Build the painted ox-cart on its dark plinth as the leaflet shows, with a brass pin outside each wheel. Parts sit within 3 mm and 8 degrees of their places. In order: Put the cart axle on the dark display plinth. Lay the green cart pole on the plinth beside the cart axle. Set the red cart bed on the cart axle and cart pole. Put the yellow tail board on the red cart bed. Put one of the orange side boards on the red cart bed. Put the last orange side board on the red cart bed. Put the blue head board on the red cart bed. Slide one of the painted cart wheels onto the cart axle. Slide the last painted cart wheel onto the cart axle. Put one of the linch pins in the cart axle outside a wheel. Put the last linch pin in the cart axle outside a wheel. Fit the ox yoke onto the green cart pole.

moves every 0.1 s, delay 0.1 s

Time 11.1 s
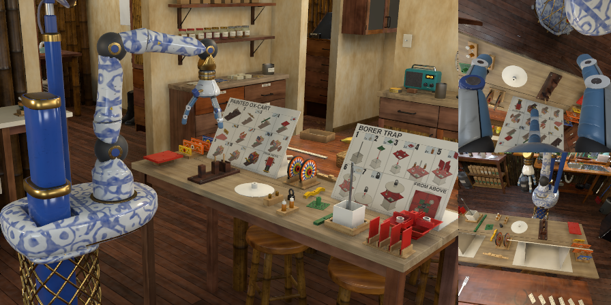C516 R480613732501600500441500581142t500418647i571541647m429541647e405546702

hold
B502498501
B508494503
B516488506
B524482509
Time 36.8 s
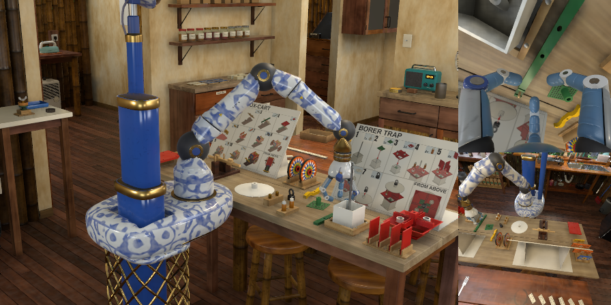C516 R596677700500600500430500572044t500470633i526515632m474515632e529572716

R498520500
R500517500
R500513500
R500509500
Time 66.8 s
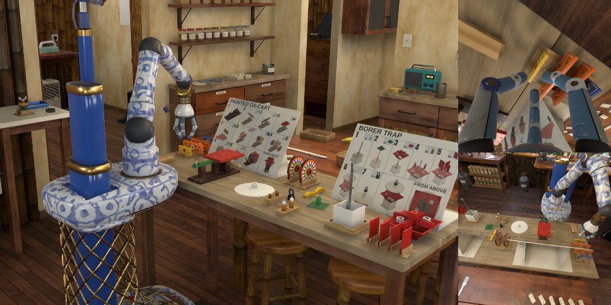C516 R450663869499600498571501570029t500477647i519511647m481511647e422559807

R501511501501500500500
R500505500
hold
hold
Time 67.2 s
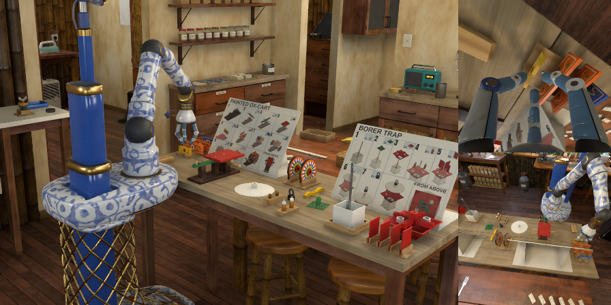C516 R451669870500600500571500570029t500477647i519511647m481511647e423561810

hold
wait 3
R499504501
R499509502
R499513502
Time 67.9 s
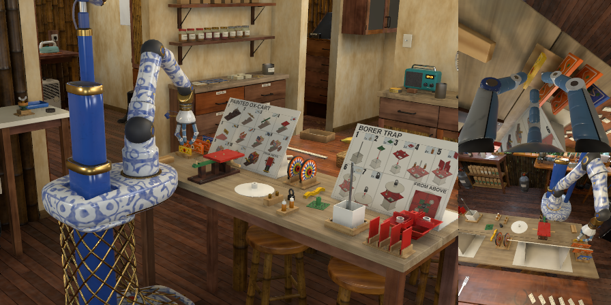C516 R451670871500600500571500570029t500477647i519511647m481511647e423561810

R500515501
R500514500
R500509500
hold
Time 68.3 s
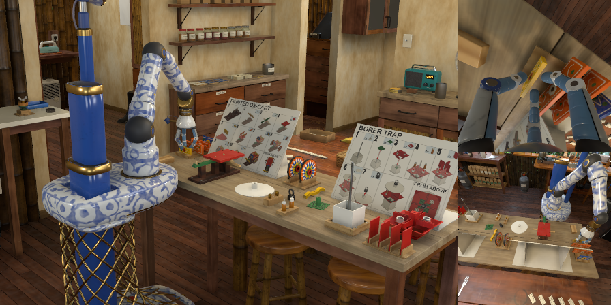C516 R451676871500600500571500570029t500477647i519511647m481511647e424563813

R500501500
hold
hold
R500500499
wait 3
R500501500t500505500i495497500m504498500
R500502499499501500500
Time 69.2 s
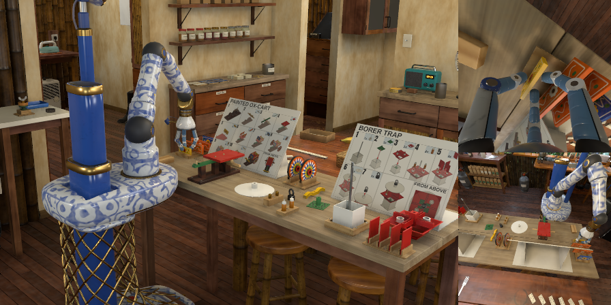C516 R451677871500600500571500570029t500477647i519511647m481511647e424563813

Rt500505500i495497500m505498500
Rt500505500i495497500m505497500
Rt500505500i495497500m505497500
Rt500505500i495497500m505497500
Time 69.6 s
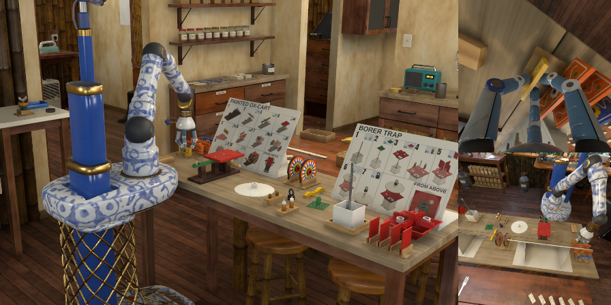C516 R451677871500600499572501570017t500483647i514508647m485509647e424564814

Rt500500499m505497500
Rt500499499i500499499m505497499
Rm506496499
Rm505496499
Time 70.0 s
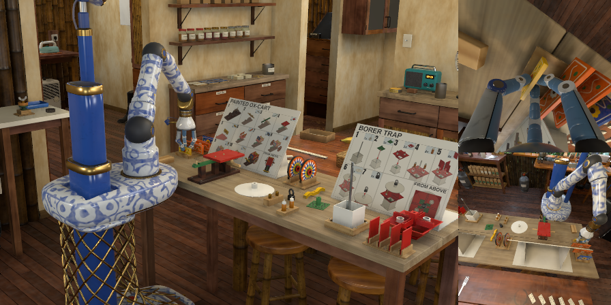C516 R451677871500600499572501570010t500484647i510506647m490506647e424564814

Ri499500500
Rt500504499i495497498m504497497
Rt500506497i492496496m506496495
hold
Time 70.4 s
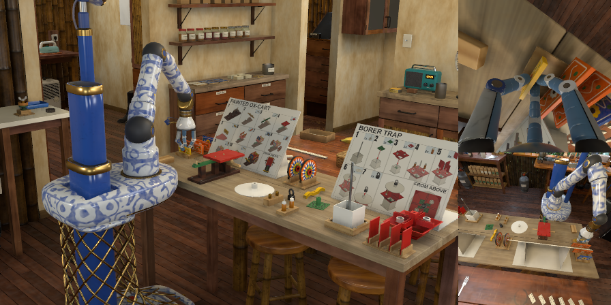C516 R451677871500600499572501570007t500483647i509505646m494504647e424564814

Rt500506498i494496497
hold
hold
hold
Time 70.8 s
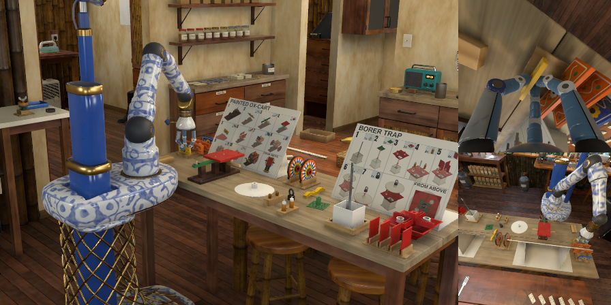C516 R451677871500600499572501570005t500484647i507505646m494504646e424564814

R501494500
R501487500
R501482499
R503480497
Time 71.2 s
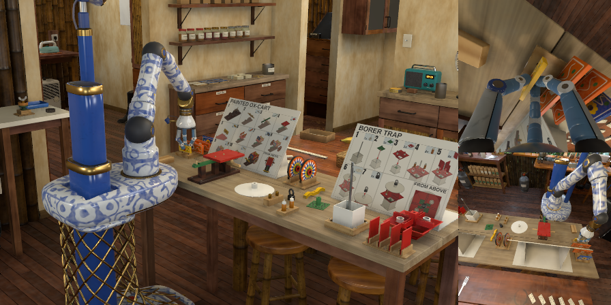C516 R451675871500600499572501570005t500484647i507505646m494504646e424563813

R511480490
R521482481
R532484472500500500500
R540484466
